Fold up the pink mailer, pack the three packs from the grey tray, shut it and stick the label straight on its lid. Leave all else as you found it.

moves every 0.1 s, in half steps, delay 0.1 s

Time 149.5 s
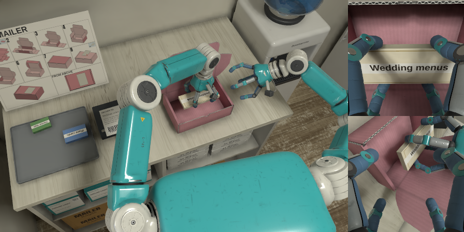C557 R564718425419559501460443572092t500447623i553500623m500553623r447500623e661714384 L530733421500600500462500407078t500548623i547500623m500457623r457500623e481663370

Lm504518497
Lm504518497
Lm504518496
L499494498m504519496
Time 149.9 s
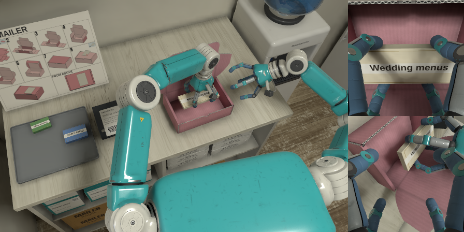C557 R564718425419559501460443572092t500447623i553500623m500553623r447500623e661714384 L530733421500600500462500407078t500548623i547500623m500457623r457500623e481663370

Lm504519496
Lm504518496
Lm504518497
Lm504518497
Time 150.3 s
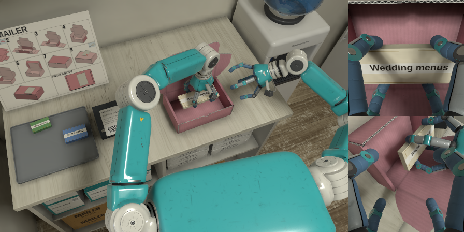C557 R564718425419559501460443572092t500447623i553500623m500553623r447500623e661714384 L530733421500600500462500407078t500548623i547500623m500457623r457500623e481662370

L500514500m504519497
L501546502m504519497
L501568504500498500500m504519497
L501576502m504519497e509542512
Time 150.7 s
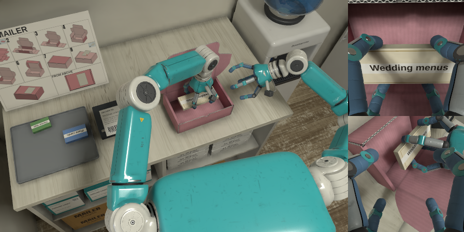C557 R564718425419559501460443572092t500447623i553500623m500553623r447500623e661714384 L530740421500600500462500407078t500548623i547500623m500457623r457500623e482668372

L500568500500500500500m504519497e507538508
L499550498m504519497e505532507
L499530498m504519497e503518503
Lm504519497
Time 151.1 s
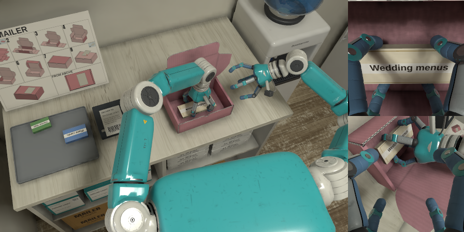C557 R564718425419559501460443572092t500447623i553500623m500553623r447500623e661715384 L530754422500600500463500407078t500548623i547500623m500457623r457500623e483674373

L501498497m505519497r515500498
Lm505519497
Lm505519497
Lt500495500i489500499m502510499r508500499
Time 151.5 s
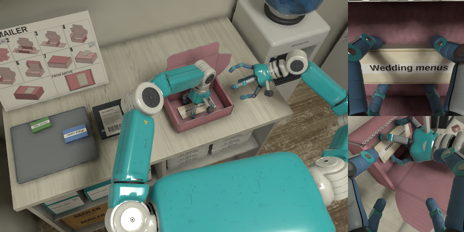C557 R564718425419559501460443572092t500447623i553500623m500553623r447500623e661715384 L530754422500600500463500407078t500548623i547500623m500457623r457500623e483674373

Lt500501500i500500501m500501500r501500500
Lt500502500i501500500m500499500r499500500
Lt500503500i502500500m500497500r498500500
Lt500503500i503500500m500496500r496500500
